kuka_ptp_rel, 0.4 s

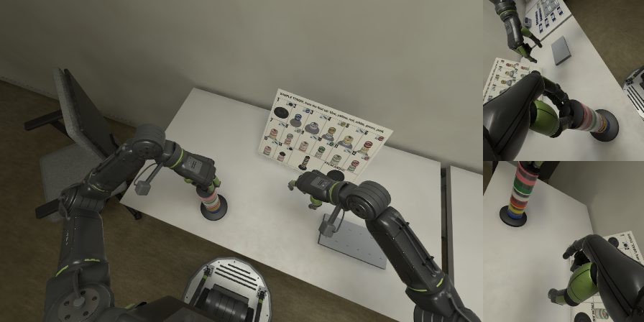R joints 69 46 -59 109 85 -72 -7, 464 -114 237, 0 0 -100, 45 90 0, 41, tips 15 8 124, 15 85 125, 6 43 74, -10 40 66, -22 39 60. L joints 50 50 -31 118 97 -91 -27, 384 170 259, 0 0 -100, -11 99 0, 14, tips 15 -31 124, 23 -60 125, 6 -60 125, -10 -43 56, -22 -41 51. Torso joints 459. Base. Camera 224 -10 877, 41 15 -90, 35 -94 0

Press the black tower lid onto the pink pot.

R: PTP_REL {A1 0.01, A2 -0.07, A3 -0.02, A4 -0.15, A5 0.02, A6 -0.01, A7 -0.08}
R: GRIP(41.3)
L: PTP_REL {A1 -1.17, A2 0.24, A3 -0.30, A4 0.37, A5 -1.04, A6 0.82, A7 -0.68}
L: GRIP(0.0)
